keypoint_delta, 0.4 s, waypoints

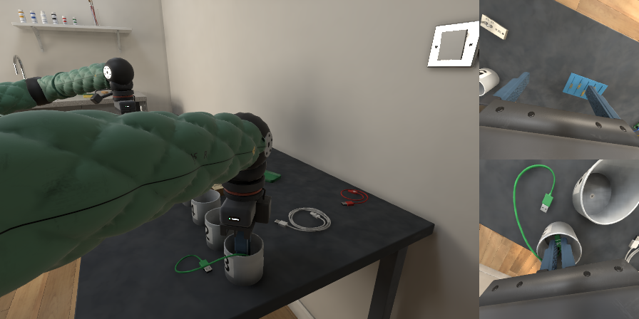R 3 317 378, 0 100 0, 25 0 97, 10. L -386 223 872, 0 100 0, -56 0 83, 110. Base. Camera 360, 0 34 94, 100 1 0

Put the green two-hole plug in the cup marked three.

R500527500502500509497500490 L500500500500500500500500500 B500500500
